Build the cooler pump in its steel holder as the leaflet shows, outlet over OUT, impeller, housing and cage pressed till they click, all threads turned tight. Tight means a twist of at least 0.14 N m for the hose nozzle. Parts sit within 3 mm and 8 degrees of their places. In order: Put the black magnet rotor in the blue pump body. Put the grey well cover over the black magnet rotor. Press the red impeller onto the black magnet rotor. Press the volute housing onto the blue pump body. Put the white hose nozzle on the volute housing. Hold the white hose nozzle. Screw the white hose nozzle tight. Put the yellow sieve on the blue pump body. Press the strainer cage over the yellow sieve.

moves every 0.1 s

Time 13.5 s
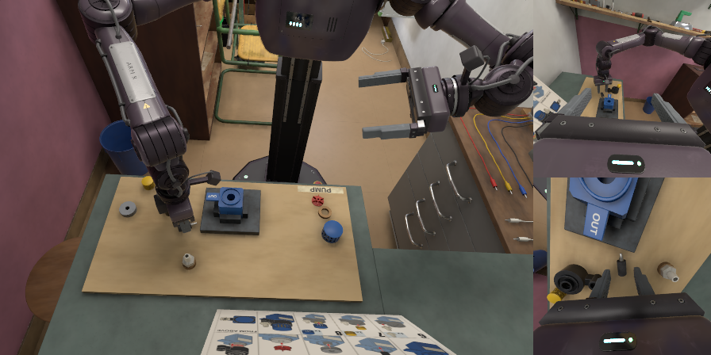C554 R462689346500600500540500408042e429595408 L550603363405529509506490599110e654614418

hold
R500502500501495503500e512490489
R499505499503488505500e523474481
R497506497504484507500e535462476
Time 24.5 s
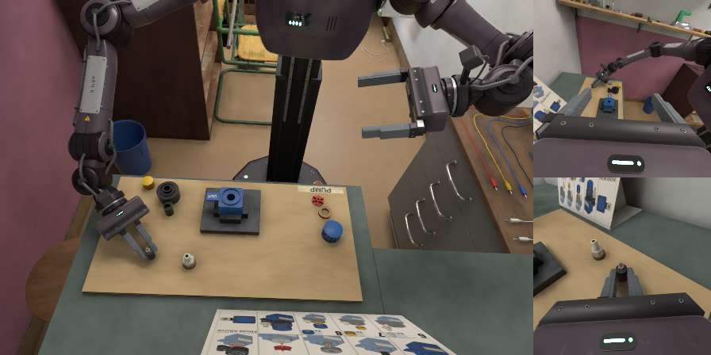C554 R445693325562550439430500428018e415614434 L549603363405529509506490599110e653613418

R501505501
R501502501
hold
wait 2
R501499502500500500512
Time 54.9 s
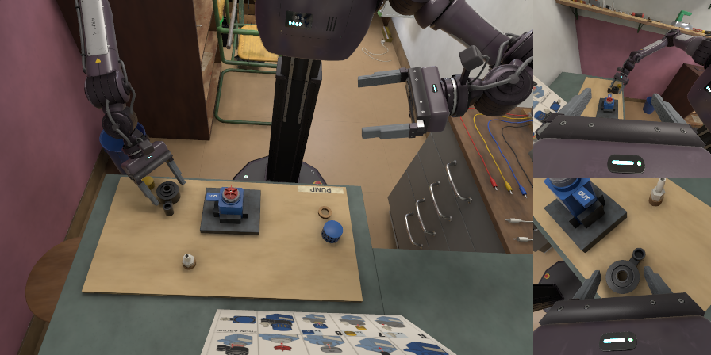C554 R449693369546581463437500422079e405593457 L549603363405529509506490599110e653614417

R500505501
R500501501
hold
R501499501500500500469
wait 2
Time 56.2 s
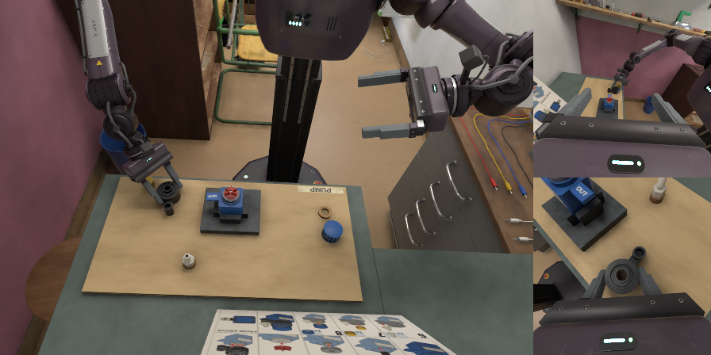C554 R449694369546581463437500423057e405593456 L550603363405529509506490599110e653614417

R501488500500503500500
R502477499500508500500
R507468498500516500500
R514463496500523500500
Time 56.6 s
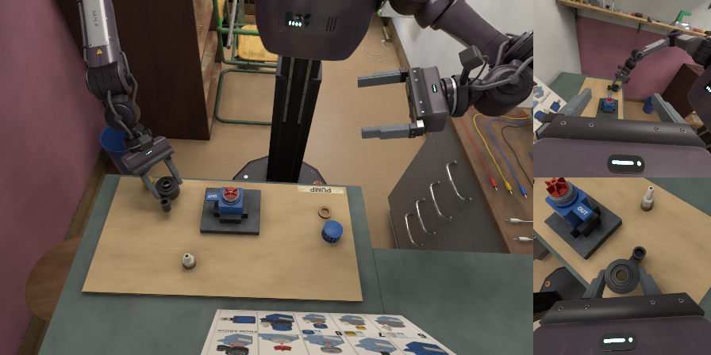C554 R450686368540581457427500432057e405593462 L549603363405529509506490599110e653614417

R520465495500526500500
R523471494500527500500
R525477493500527500500
R527480492500527500500
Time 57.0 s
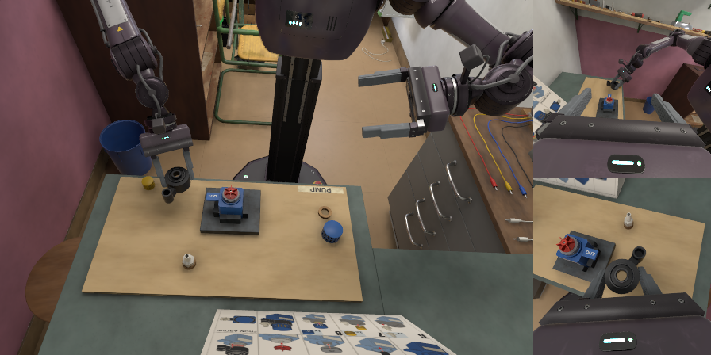C554 R459673365520581445406500466057e405592462 L550603363405529509506490599110e653614417

R528483493501527500500e505491449
R528485495501527500500
R526488495500527501500
R525491496500525501500
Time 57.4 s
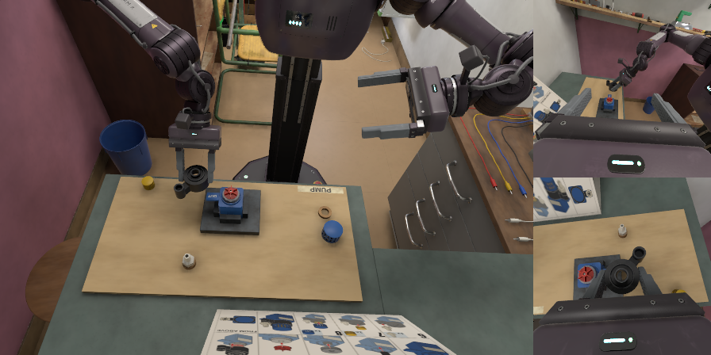C554 R471666361497581442400500506057e410588437 L549603363405529509506490599110e653613417

R524492496500524500500
R524493496500525500500e555487429
R525496498501526500500e568470435
R523497498501527501500e577453448
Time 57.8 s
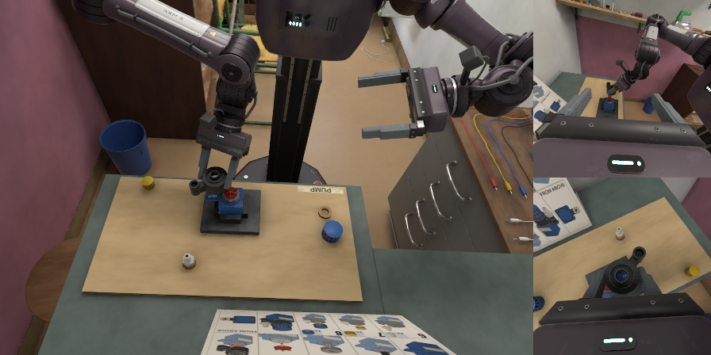C554 R482664359477581447409501542057e432580407 L550603363405529509506490599110e653613418

R518498499500527501500e575457465
R514501501500525501500e563472479
R509504502500521500500e548487487
R503507502500514500500e529496493
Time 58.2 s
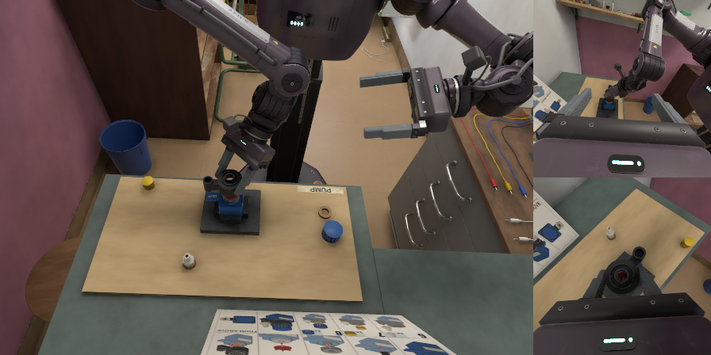C554 R489664358458581459430500572057e460566395 L550603363405529509506490599110e654613418

R500507501500507500500e515501496
R499504501e506502498
hold
hold
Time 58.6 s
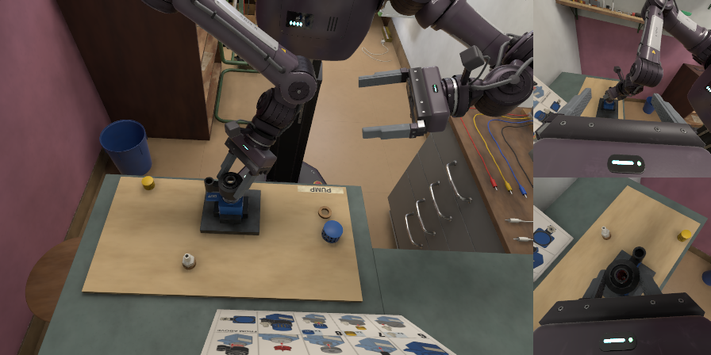C554 R489666358455581462435500576057e463566394 L550603363405529509506490599110e653613418

hold
R499502501e502498500
R498505501e505497500
R499511501e509499498
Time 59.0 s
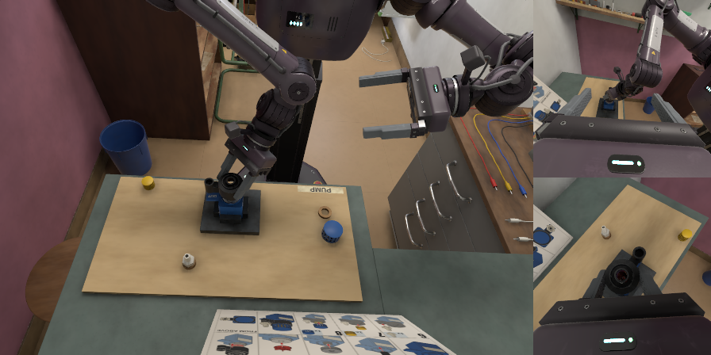C554 R489667358455581462435500576057e465565394 L550603363405529509506490599110e653614418

R499517502e513500497
R499517502e513502497
R500513501e509502498
R499510501e506504498
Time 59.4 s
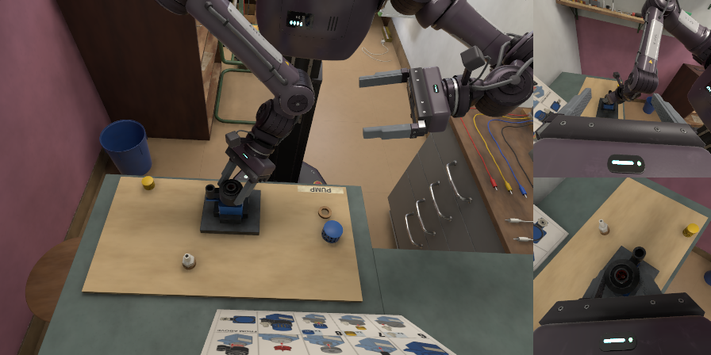C554 R489674358455581462435499576057e470566393 L550603363405529509506490599110e653613418

R499509501e503505498
R499512501500499499500
R499516501
hold
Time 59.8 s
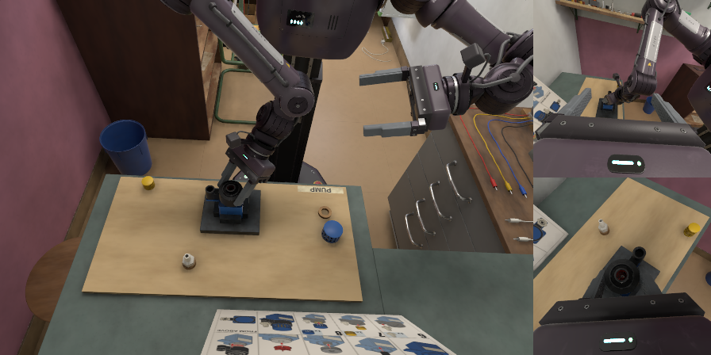C554 R489675358454580460435500576057e471566392 L550603364405529509506490599110e653613417

R499516500
hold
hold
R499510501
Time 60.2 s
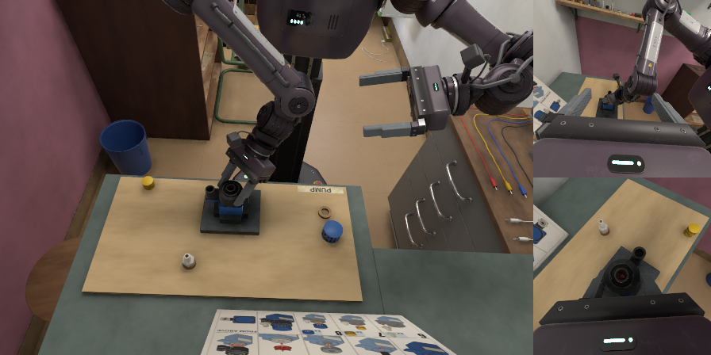C554 R489675358454579460435500576057e471567392 L550603364405529509506490599110e653614417

R499504501
R500499501
R500494502
R500493502
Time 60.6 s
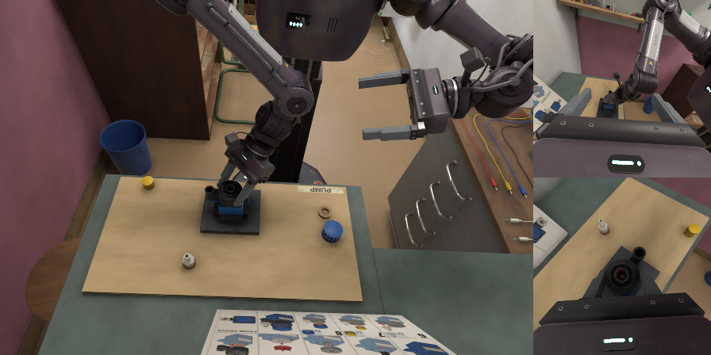C554 R488674358455581461434500575057e470566393 L550604362405529509506490599110e653614417

R501494503500500499500
hold
R501498502
hold
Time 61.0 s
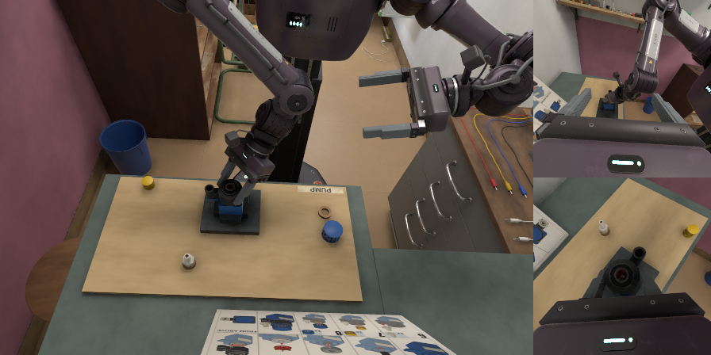C554 R489674358455581461435500576057e470565393 L550603363405529509506490599110e654613418

hold
R501502502
R501504502500500499513
R501503502
hold
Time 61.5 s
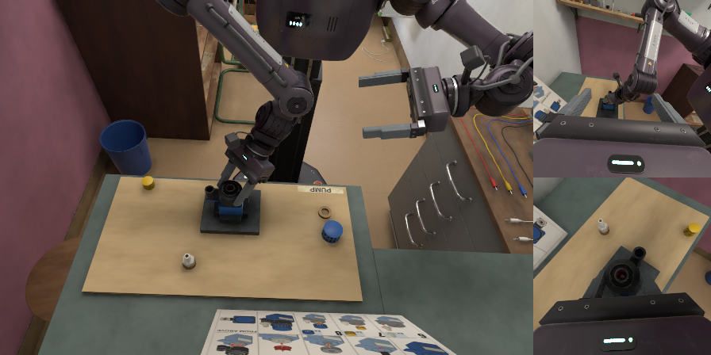C554 R489675358455581461435500576058e470566393 L550603363405529509506490599110e654613418

hold
hold
R498500501
hold
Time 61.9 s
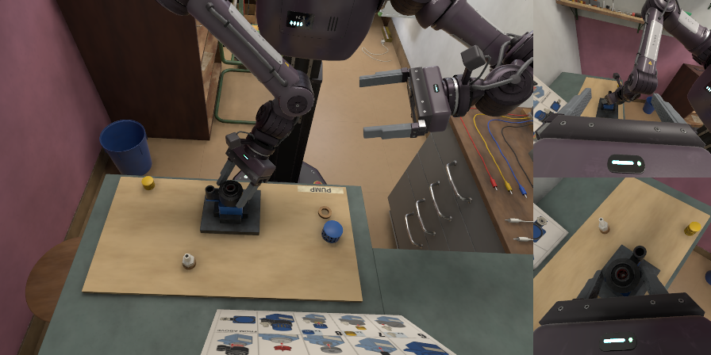C554 R489675358456581461435500576070e470566393 L550603363405529509506490599110e653613418

hold
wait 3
R498500501
hold
hold
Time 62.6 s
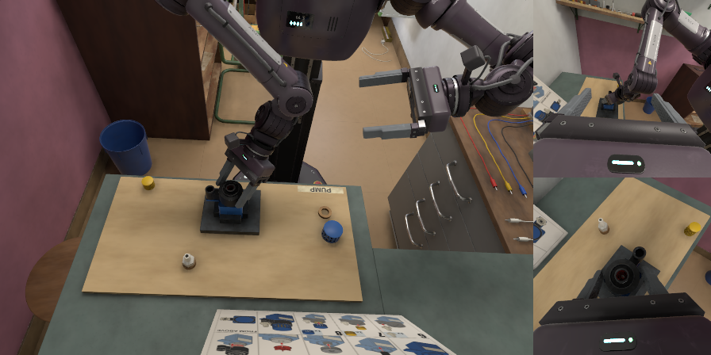C554 R489675358456581462435500576070e469566393 L550603363405529509506490599110e653613418

hold
R499488502
R499476501500499500472
R499474500501494499500
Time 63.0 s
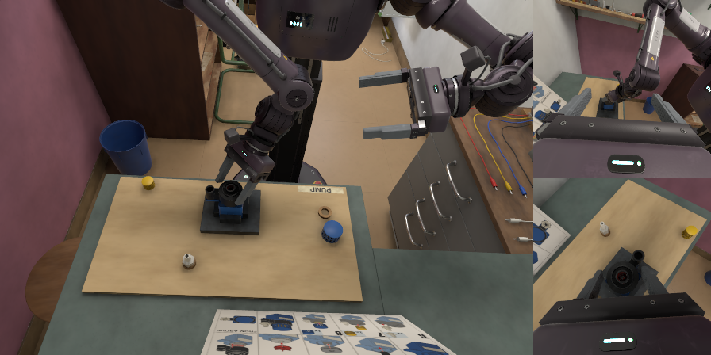C554 R489670358456581461434500575070e468563394 L550603363405529509506490599110e653613418

R499479497503487497500e478480513
R497487491505480495500e465486516
R494495486507475495500e448504516
R491501483508472495500e438522517
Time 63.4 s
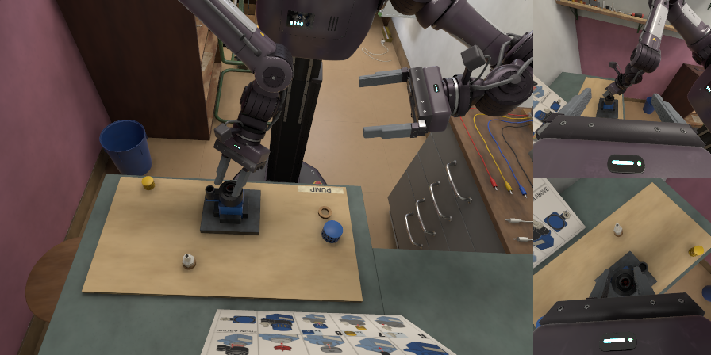C554 R488664354472586457416500554042e452558401 L550603363405529509506490599110e653613418

R489502480509472496500e442528519
R488503480509472497500e458523518
R489504480509471498500e469522515
R489505479509471499500e482517508
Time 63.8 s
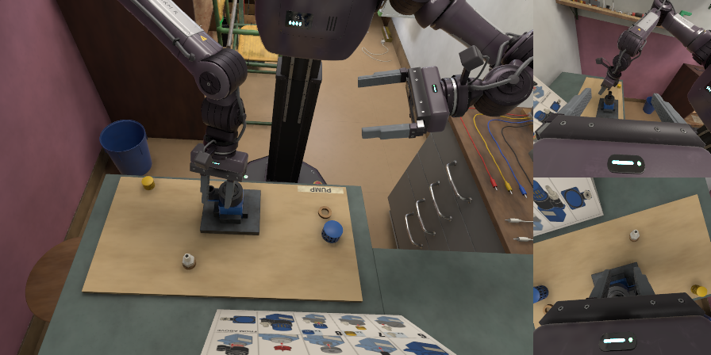C554 R483666345494593463401500514042e432568409 L550603363405529509506490599110e654613418

R488506479509471500500e493513501
R487507479508471501500e501511495
R486509480509472501500
R486510480509472503500
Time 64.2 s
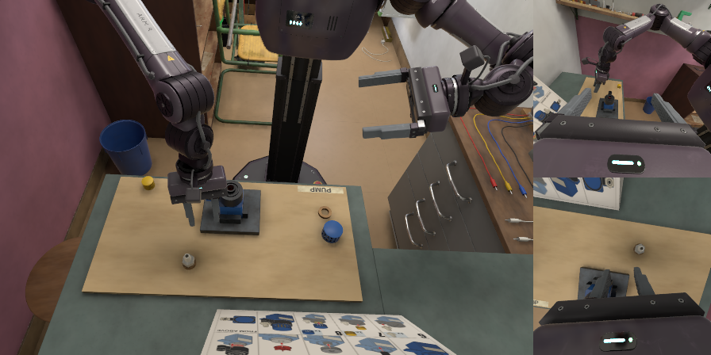C554 R477669335507597477404500471042e432573408 L550603363405529509506490599110e654613418

R486510480508471504500e525509479
R486512482507471505500e528513478
R487514483507472506500e534518476
R488516486506473506500e536522477
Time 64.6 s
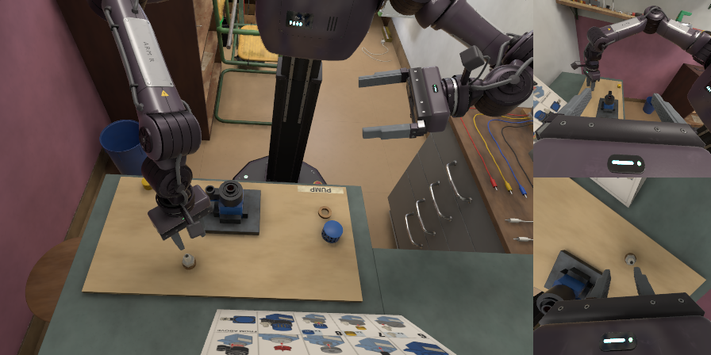C554 R470675327507599492425500433042e443577399 L550603363405529509506490599110e654613418

R490518490505476506500e533524481
R493515494503481505500e527520486
R497511499502487504500e522514491
R498506501501493502500
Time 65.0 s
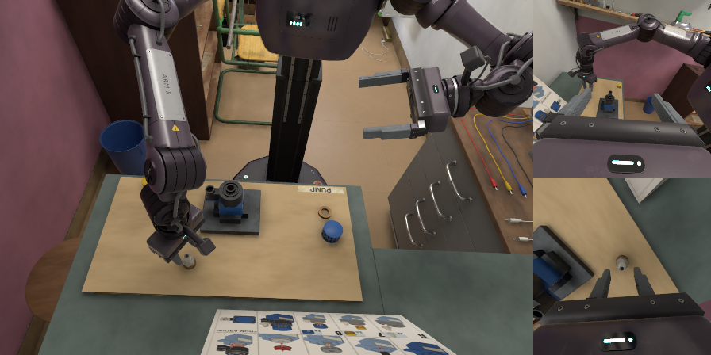C554 R467682323501600500448501415042e454585393 L550603363405529509506490599110e654613418

hold
hold
hold
R500507502
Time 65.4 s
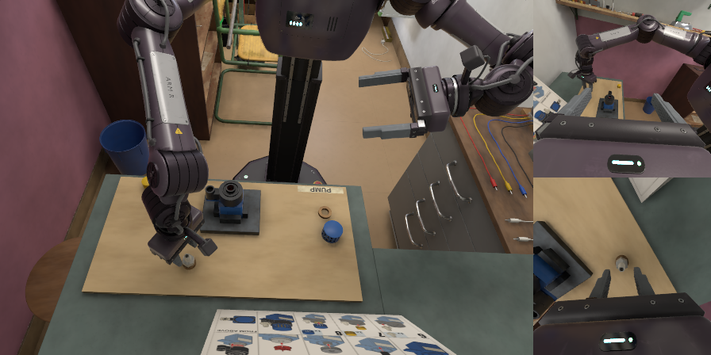C554 R467683323500600500450500414042e455585393 L550603363405529509506490599110e654613418

R500515502
R500519502500499500500
R500518501
R500516502
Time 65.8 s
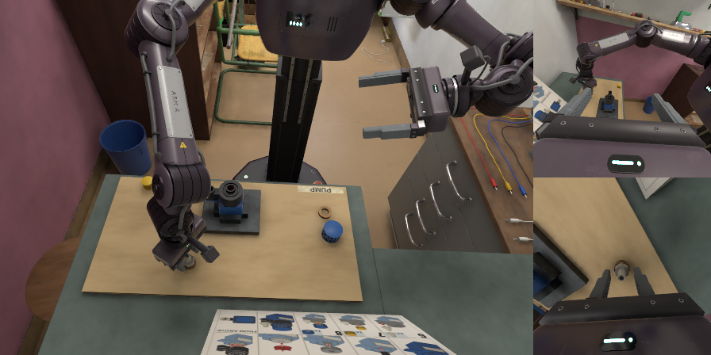C554 R468691323500600501451501413042e457590392 L550603363405529509506490599110e654613418

R499511502e506516499
R499505503e505511499
Re504506500
R499499502499500500500
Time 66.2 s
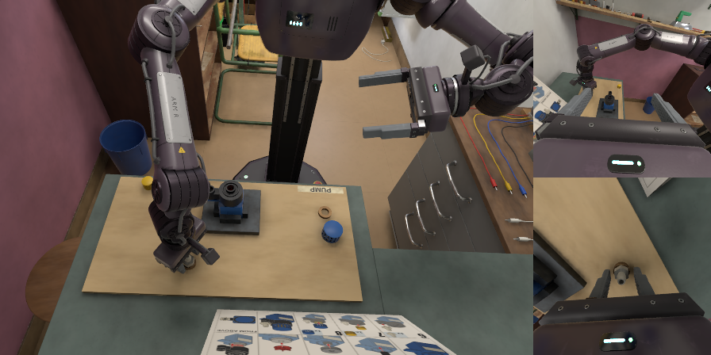C554 R467693323500600500451500413042e457593392 L550603363405529509506490599110e654613418

R499500502500500500475
hold
hold
hold
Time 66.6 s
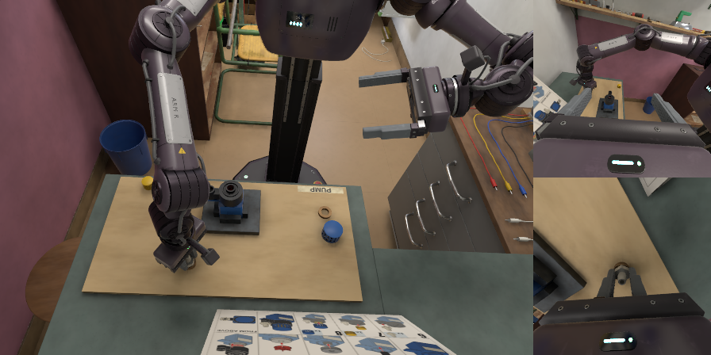C554 R468693323500600500451501413024e457594392 L550603363405529509506490599110e654613418

hold
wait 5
R500499503
hold
hold
